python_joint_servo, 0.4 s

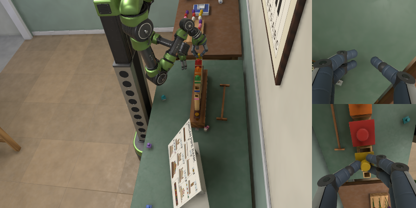R joints -51 3 130 -30 -103 -144, 359 39 351, -1 0 -100, -100 0 1, 8, tips 0 -13 144, 12 12 146, -12 12 146. L joints -15 -31 107 -32 -100 -53, 214 246 62, 0 0 -100, -35 94 0, 25, tips 0 22 145, 12 -21 147, -12 -21 147. Torso joints 764. Base. Camera 463 -1308 1481, -21 62 -76, 98 16 -14
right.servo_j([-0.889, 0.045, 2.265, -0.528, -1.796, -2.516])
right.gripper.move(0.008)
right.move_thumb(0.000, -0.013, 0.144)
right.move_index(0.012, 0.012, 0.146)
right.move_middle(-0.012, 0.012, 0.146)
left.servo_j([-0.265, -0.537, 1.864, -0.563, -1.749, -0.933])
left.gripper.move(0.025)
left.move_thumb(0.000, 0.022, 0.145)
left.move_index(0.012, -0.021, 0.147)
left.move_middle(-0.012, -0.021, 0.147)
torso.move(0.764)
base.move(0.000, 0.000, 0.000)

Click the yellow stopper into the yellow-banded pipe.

right.servo_j([-0.884, 0.034, 2.223, -0.511, -1.775, -2.509])
right.gripper.move(0.000)
right.move_thumb(0.000, -0.005, 0.141)
right.move_index(0.012, 0.005, 0.144)
right.move_middle(-0.012, 0.005, 0.144)
left.gripper.move(0.026)
